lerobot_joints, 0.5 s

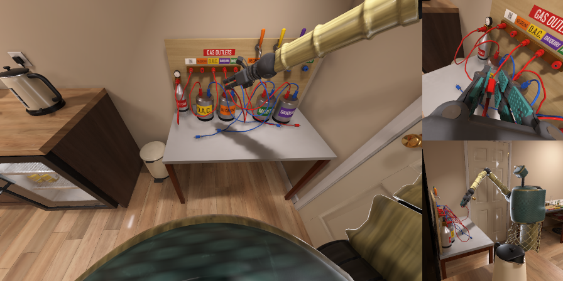R joints 150 32 18 112 73 -2 59, 831 -186 365, 68 47 -57, 56 -83 -1, 19. Torso joints 557. Base. Camera 130 -10 686, 69 -8 -72, -12 -99 0
{"j1.pos": 150.5, "j2.pos": 32.3, "j3.pos": 17.8, "j4.pos": 112.2, "j5.pos": 73.4, "j6.pos": -1.8, "j7.pos": 59.3, "grip.pos": 17, "t1.pos": 557.1, "forward.pos": 0.0, "left.pos": 0.0, "turn_left.pos": 0.0}

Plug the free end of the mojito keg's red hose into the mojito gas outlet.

{"j1.pos": 141.5, "j2.pos": 36.2, "j3.pos": 29.9, "j4.pos": 102.2, "j5.pos": 67.7, "j6.pos": 21.8, "j7.pos": 72.3, "grip.pos": 0, "t1.pos": 557.1, "forward.pos": -0.1, "left.pos": 0.0, "turn_left.pos": 0.0}
